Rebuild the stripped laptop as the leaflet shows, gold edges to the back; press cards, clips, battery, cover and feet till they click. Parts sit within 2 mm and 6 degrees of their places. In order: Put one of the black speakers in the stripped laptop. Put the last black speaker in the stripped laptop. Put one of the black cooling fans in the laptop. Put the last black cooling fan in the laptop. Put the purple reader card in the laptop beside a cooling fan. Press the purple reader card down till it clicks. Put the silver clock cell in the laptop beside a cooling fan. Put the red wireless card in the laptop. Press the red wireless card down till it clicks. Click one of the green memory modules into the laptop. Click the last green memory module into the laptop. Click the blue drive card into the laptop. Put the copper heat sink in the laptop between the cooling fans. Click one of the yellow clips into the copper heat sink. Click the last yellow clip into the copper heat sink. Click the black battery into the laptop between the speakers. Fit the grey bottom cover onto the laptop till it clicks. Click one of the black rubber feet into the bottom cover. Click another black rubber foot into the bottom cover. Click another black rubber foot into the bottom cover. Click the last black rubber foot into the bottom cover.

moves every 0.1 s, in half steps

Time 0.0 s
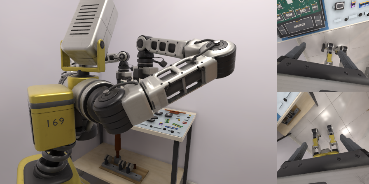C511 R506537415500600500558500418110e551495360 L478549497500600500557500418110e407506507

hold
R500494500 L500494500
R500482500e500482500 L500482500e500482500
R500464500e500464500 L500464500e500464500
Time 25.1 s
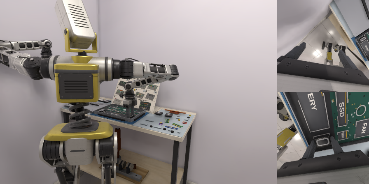C511 R488597520504600501547497588049e551516500 L346532528500600500599500514110e305489470

R497502501
R494502500
R496502499500500504500
R500504500498500510500
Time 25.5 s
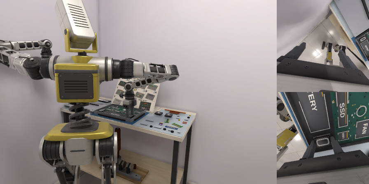C511 R488598520502600501547498588049e551517500 L346532528500600500599500514110e305489470

R500504500499500508500
R502504501
hold
hold
R500502500500500500510
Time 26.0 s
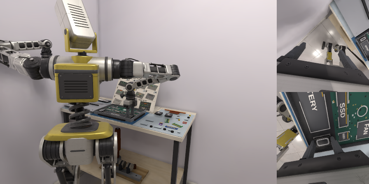C511 R488598520500600500547500588049e552516498 L346532528500600500599500514110e305489470

R500496500500500500507
R500480500
R506460502500500500506
R527448508500498500500
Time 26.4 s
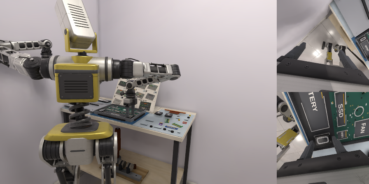C511 R488594520500600500547500588062e553515496 L346532528500600500599500514110e305489470

R554448516500496500500
R586468521500496500500
R608490525500496500500
R618500527500494500500
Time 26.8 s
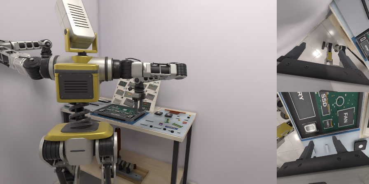C511 R505586524499600500545500589062e558513478 L346532528500600500599500514110e305489470

R620500529501494498500e503502431
R620500529501494498500e500508451
R618500528500494500500e500506468
R618500528500494500500e498504482
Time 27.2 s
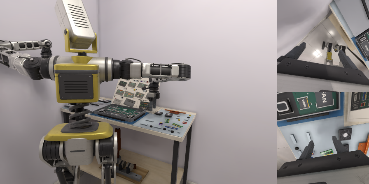C511 R531586531499600500541500591062e559513466 L346532528500600500599500514110e305490470

R616502528501494498500
R606504526501494498500
R592508523501494498500
R566512519
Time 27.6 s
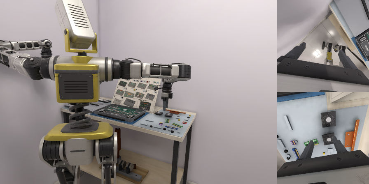C511 R554587536499600500537500593062e559513467 L346532528500600500599500514110e305489470

R539514511
R518510505
R506504502
hold
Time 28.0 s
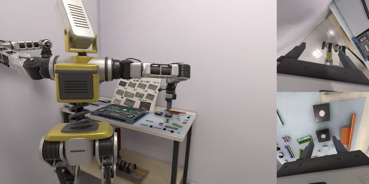C511 R559589538499600500537500593062e559513469 L346532528500600500599500514110e305489470

R500502500
hold
R500500500
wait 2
R499516502
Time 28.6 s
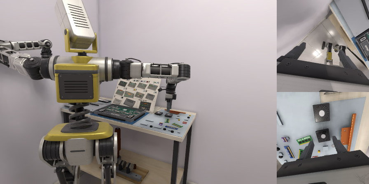C511 R559590538500600500537500593062e559513469 L346532528500600500599500514110e305489470

R501532503500502500500
R501540503
R502538501500502500500
R500528500
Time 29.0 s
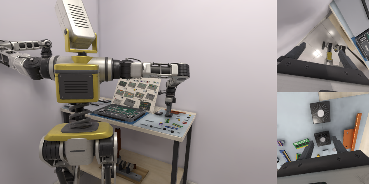C511 R559597539500600500538500593062e559513472 L346532528500600500599500514110e305489470

R501520498
R499510502
R499504502
R500502500
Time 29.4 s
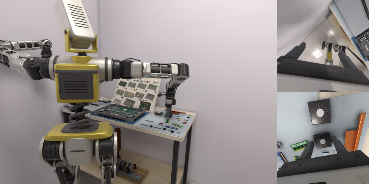C511 R559600539500600501538500593062e558513474 L346532528500600500599500514110e305489470

hold
hold
R500500500500500500481
hold
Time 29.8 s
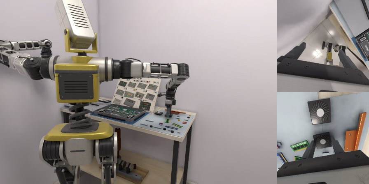C511 R559600539500600501538500593051e559513474 L346532528500600500599500514110e305489470

hold
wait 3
R500480500
R497458501
R483436506
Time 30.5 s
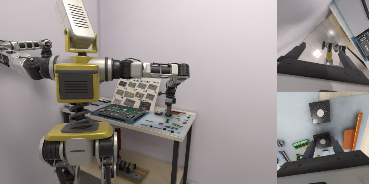C511 R559597539500600501538500593051e559513472 L346532528500600500599500514110e305489470

R460426515498502499500
R425446529498504499500
R394476542
R379494546500502500500
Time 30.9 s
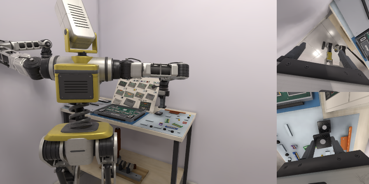C511 R544585544500600500540500592051e558512476 L346532528500600500599500514110e305489470

R377498547499504502500
R378500545
R379500546500502500500e471494592 Le500500500
R379500546502502501500e462490597
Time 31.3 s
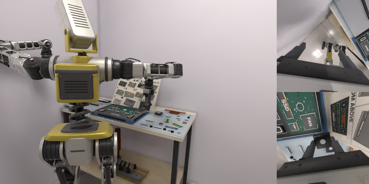C511 R521585553500600500541500591051e554512494 L346532528500600500599500514110e305489470

R379498547502504501500e452492597
R377500547499504502500e443496598
R377500547499504502500e433498594
R379500546e425500589
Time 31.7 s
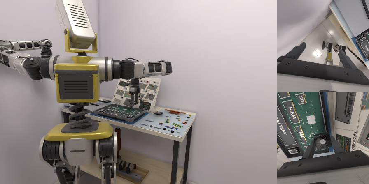C511 R491584564500600500544500590051e541511515 L346532528500600500599500514110e305489470

R379500546502502501500e416502583
R378500545502504501500
R379504546
R389512543500502500500
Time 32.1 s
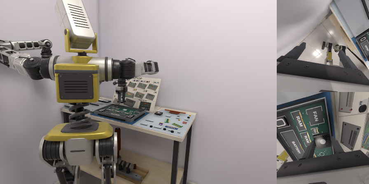C511 R468585572500600500546500589051e521512532 L346532528500600500599500514110e305489470

R405522536500502500500
R437532523502502501500
R472536513e469514509
R493524506
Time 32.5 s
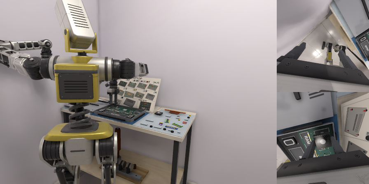C511 R450591579500600500547500588051e506516538 L346532528500600500599500514110e305489470

hold
hold
hold
hold
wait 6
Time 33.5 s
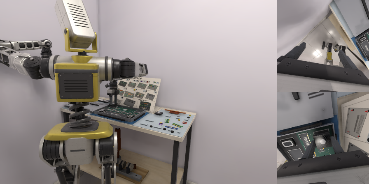C511 R450592579500600500547500588051e506517538 L346532528500600500599500514110e305489470

R500508500501500498500
R502516501502500494500
R502520501
R500518500501500496500
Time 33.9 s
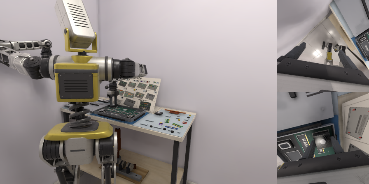C511 R450595579503600501547498588051e505518538 L346532528500600500599500514110e305489470

R501514498
R500510500
R500508500
hold
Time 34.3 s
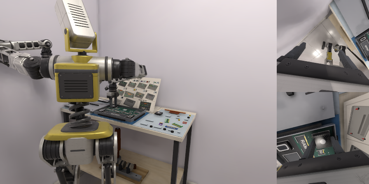C511 R450597579504600501547497588051e504519538 L346532528500600500599500514110e305489470

R496502499
R494502500
R496502499499500504500
R500502500497500507500
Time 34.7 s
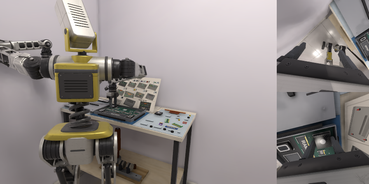C511 R449598579502600501547498588051e504519538 L346532528500600500599500514110e305489470

R502504501
R502504501499500502500
hold
hold
hold
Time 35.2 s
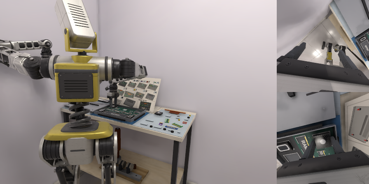C511 R449598579500600500547500588051e505520538 L346532528500600500599500514110e305489470

R500502500500500500510
R500496500500500500507
R500476500
R507454498
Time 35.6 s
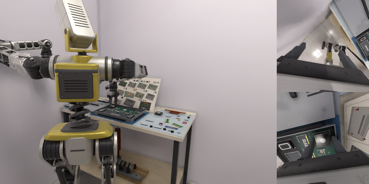C511 R450595579500600500547500588058e505519538 L346532528500600500599500514110e305489470

R537446488500500500504
R570450475e572464474
R601470466e594472457 Le501500498
R618490460e601486443
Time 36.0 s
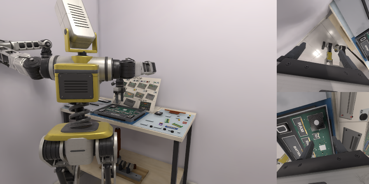C511 R463586574500600501547500588062e520513533 L346532528500600500599500514110e305489470

R626500457e602492430
R628500457
R626502457
R626500457
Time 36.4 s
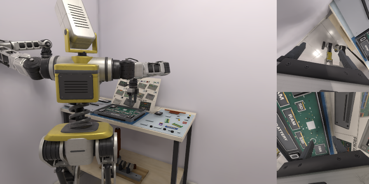C511 R494586564499600500547500588062e540512516 L346532528500600500599500514110e305489470

R626500457
R626500457
R626502457
R624502458
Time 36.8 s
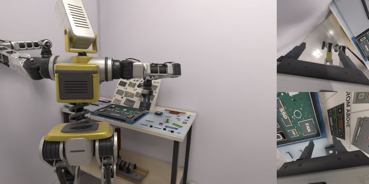C511 R522587555499600500547500588062e553512495 L346532528500600500599500514110e305489470

R618504462
R605506466
R577512474
R545516483
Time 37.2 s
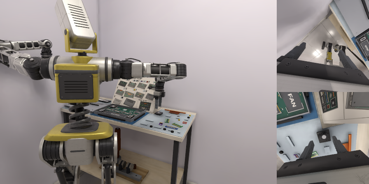C511 R541588549499600500547500588062e557513482 L346532528500600500599500514110e305489470

R522512493
hold
R502500501
R500500500
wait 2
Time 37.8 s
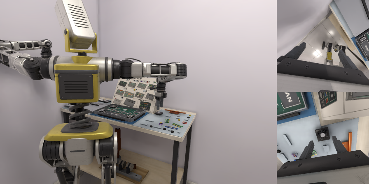C511 R543589548500600500547500588062e558513481 L346532528500600500599500514110e305489470

R500516500
R499534502
R501540503
R501536503
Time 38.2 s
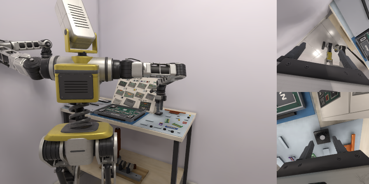C511 R543596549500600500547500588062e557513483 L346532528500600500599500514110e305489470

R500530500
R500520500
R500510500
R499504502
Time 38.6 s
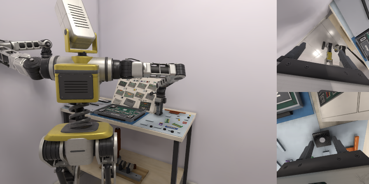C511 R543600549500600500547500588062e557514485 L346532528500600500599500514110e305489470

hold
hold
R501500498500500500481
hold
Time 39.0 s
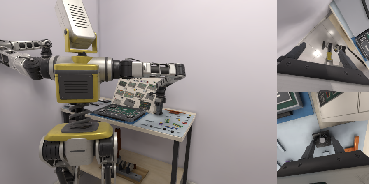C511 R543600549500600500547500588051e557514485 L346532528500600500599500514110e305489470

R500500500
hold
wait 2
R500484500
R498464499
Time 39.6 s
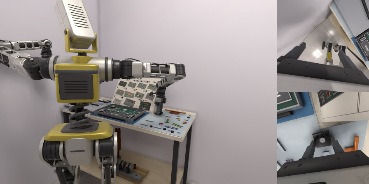C511 R543600549500600500547500588051e557514484 L346532528500600500599500514110e305489470

R487440501
R470430501
R435444503
R402470505
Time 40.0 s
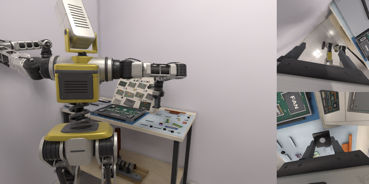C511 R536586549500600500547500588051e557513482 L346532528500600500599500514110e305489470

R384490507
R383502504e483494560 Le500500500
R393514504
R412522505
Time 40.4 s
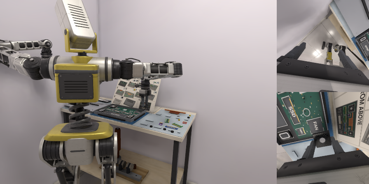C511 R512586550500600500547500588051e554512494 L346532528500600500599500514110e305489470

R444534500
R474532501
R491520501
hold
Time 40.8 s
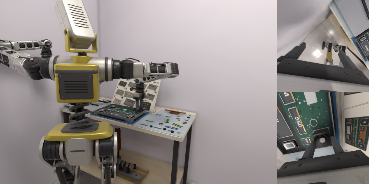C511 R504592550500600500547500588051e551513501 L346532528500600500599500514110e305489470

hold
hold
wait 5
R502510501501500496500
R504518501502500494500
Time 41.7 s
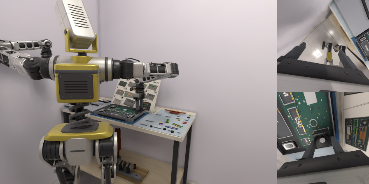C511 R504593550501600500547499588051e551513501 L346532528500600500599500514110e305489470

R502520501
R500516500501500496500
R500514500
R500510500
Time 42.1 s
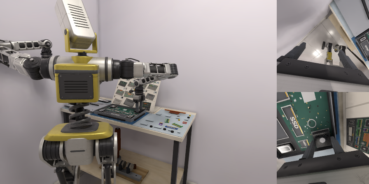C511 R504596550504600501547497588051e550514502 L346532528500600500599500514110e305489470

R500506500
R500504500
R498502499
R494502498
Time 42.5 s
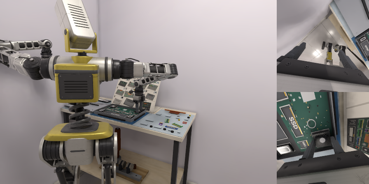C511 R504597550504600501547497588051e550514503 L346532528500600500599500514110e305489470

R496504499499500504500
R500504500499500508500
R502504501
R502504501499500502500
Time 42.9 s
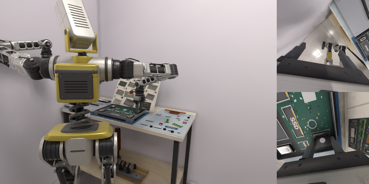C511 R504598550500600501547499588051e550515502 L346532528500600500599500514110e305489470

hold
hold
R500502500500500500510
R500498500500500500507
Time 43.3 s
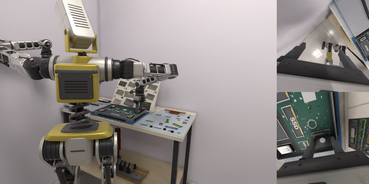C511 R504598550500600500547500588051e550515502 L346532528500600500599500514110e305489470

R500480500
R503458497503502499471
R511448483505518498500
R524448464508534497500
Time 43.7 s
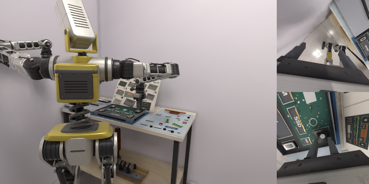C511 R504592549500600501549499587032e552513498 L346532528500600500599500514110e305489470

R536466445510548497500
R544488431513556499500
R546500426515558499500
R548500426515558501500
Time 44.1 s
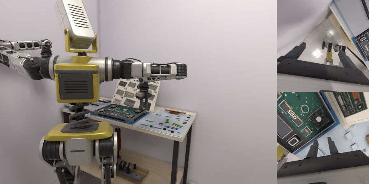C511 R514586535504599511580490559032e558513477 L346532528500600500599500514110e305489470

R552500428515558501500e500502378
R554500433516558504500e490504372
R561500438518558505500e477502371
R570500441517558506500e464498370
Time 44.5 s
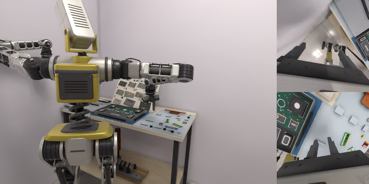C511 R526586520508598520598488517032e557513449 L346532528500600500599500514110e305489470

R570502435518558509500e447498366
R562504428518556509500e434496372
R540508423518552509500e429480389
R517514427516544508500e437462420
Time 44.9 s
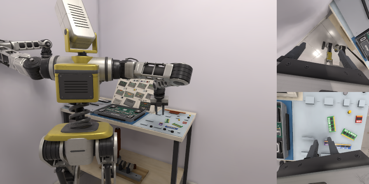C511 R538587505512595529597496475032e544511422 L346532528500600500599500514110e305489470

R501520447510530506500e461464457
R494522472506516502500e486480486
R496516488502508501500e501486503
R498508495e506486507
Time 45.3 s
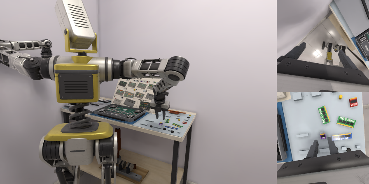C511 R538591498514594533592500460032e539505417 L346532528500600500599500514110e305489470

R499502497500500500500e505486508
Re505486508
hold
hold
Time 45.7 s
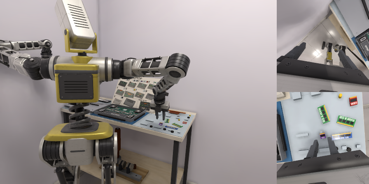C511 R538591497514594533591500460032e540503418 L346532528500600500599500514110e305489470

R504516506e515502517
R506532511502498501500e525504529
R506538513e529504535
R506536513e528506532
